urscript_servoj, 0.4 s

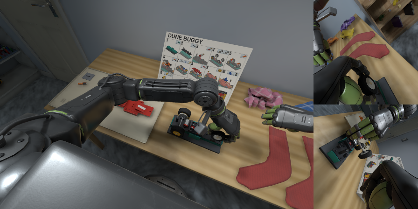R joints 39 68 -45 99 114 -55 -90, 475 -270 159, 43 17 -89, -7 99 16, 0, tips 21 44 80, 17 48 124, 6 43 75, -10 40 66, -22 39 60. L joints 61 14 -75 103 67 -65 -11, 364 -115 138, 5 -1 -100, 4 100 -1, 44, tips 15 -17 124, 23 -76 125, 6 -76 125, -10 -43 56, -22 -41 51. Torso joints 447. Base. Head 22 55. Camera 90 24 626, 53 22 -82, 38 -93 0
servoj([0.6887, 1.1831, -0.7827, 1.7341, 1.9881, -0.9539, -1.5732]) # right
rq_move(255) # right
set_thumb([0.021, 0.044, 0.080]) # right
set_index([0.017, 0.048, 0.124]) # right
set_middle([0.006, 0.043, 0.075]) # right
set_ring([-0.010, 0.040, 0.066]) # right
set_little([-0.022, 0.039, 0.060]) # right
servoj([1.0597, 0.2433, -1.3051, 1.8047, 1.1713, -1.1363, -0.1913]) # left
rq_move(138) # left
set_thumb([0.015, -0.017, 0.124]) # left
set_index([0.023, -0.076, 0.125]) # left
set_middle([0.006, -0.076, 0.125]) # left
set_ring([-0.010, -0.043, 0.056]) # left
set_little([-0.022, -0.041, 0.051]) # left
set_torso([0.447])
set_base([0.000, 0.000, 0.0000])
set_head([0.3884, 0.9547])

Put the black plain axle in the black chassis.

set_thumb([0.021, 0.045, 0.080]) # right
set_index([0.017, 0.047, 0.125]) # right
set_middle([0.006, 0.044, 0.075]) # right
servoj([1.0466, 0.2160, -1.3220, 1.7689, 1.1545, -1.1203, -0.2040]) # left
rq_move(177) # left
set_thumb([0.016, -0.030, 0.122]) # left
set_index([0.023, -0.070, 0.125]) # left
set_middle([0.006, -0.068, 0.123]) # left
set_ring([-0.011, -0.042, 0.056]) # left
set_little([-0.021, -0.041, 0.051]) # left
set_base([0.000, 0.000, -0.0001])
